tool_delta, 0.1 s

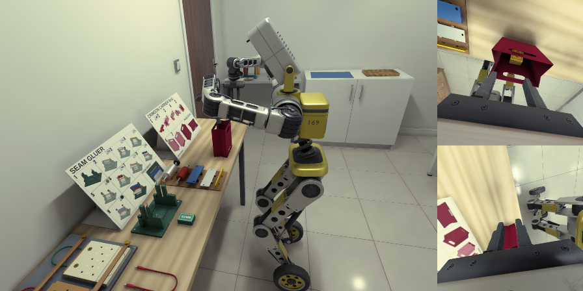R 67 455 1404, 0 100 0, 96 -1 -27, 24. L -27 493 1205, 17 98 -4, 23 0 97, 57. Base. Camera 707, -3 48 88, 100 7 0

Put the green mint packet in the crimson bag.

R500500500 L506455478500506500500 B500500500
